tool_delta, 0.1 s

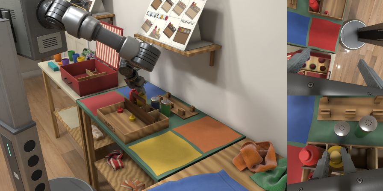R -33 693 1469, 33 86 38, 76 -1 -65, 27. L -357 367 1617, 9 98 -15, -84 0 -54, 110. Base. Camera 842, -1 44 90, 100 3 0

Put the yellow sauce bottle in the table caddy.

R497500503500500500494 L500500500500500500500
